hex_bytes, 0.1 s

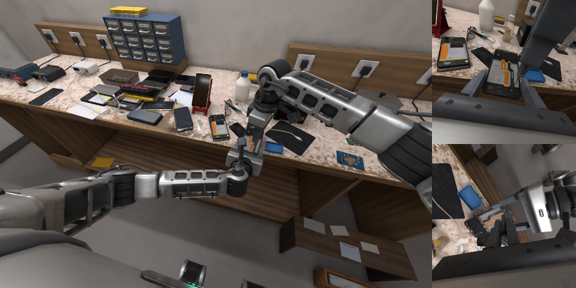R 136 388 374, 0 100 0, -55 0 -83, 11. L 124 469 391, 33 37 87, 93 1 -36, 74. Camera 508, 0 75 66, 100 0 0

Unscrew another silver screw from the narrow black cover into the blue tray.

803804814800800800FFA8008008008008008006AC
